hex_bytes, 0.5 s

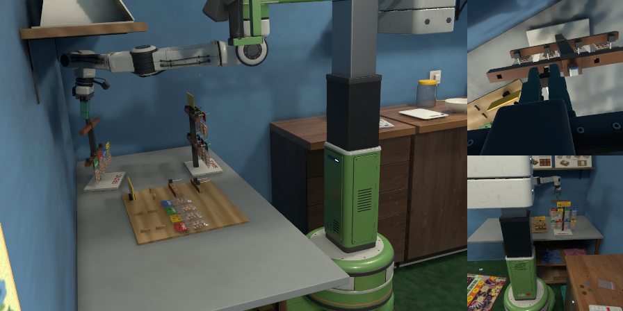R -626 349 1824, -14 99 -1, -5 0 100, 13. Base. Camera 1459, -2 29 96, 100 6 0

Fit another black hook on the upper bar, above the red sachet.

7EB7FD885800800800EAD800800800
